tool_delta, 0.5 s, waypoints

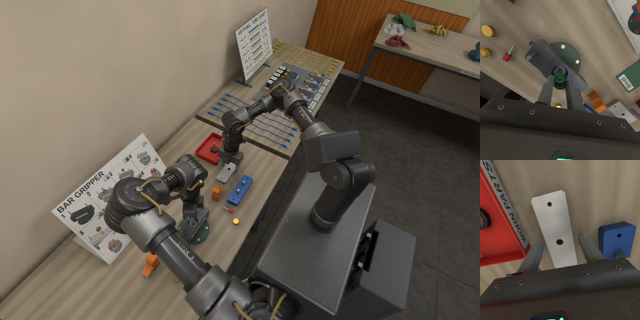R 43 1056 835, 0 100 0, 88 0 -48, 68. L -97 956 517, 0 100 0, -3 0 100, 24. Base. Camera 1886, 7 76 64, 100 -9 0

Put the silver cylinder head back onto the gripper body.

R500500511 L500499513500500501495 B500500500
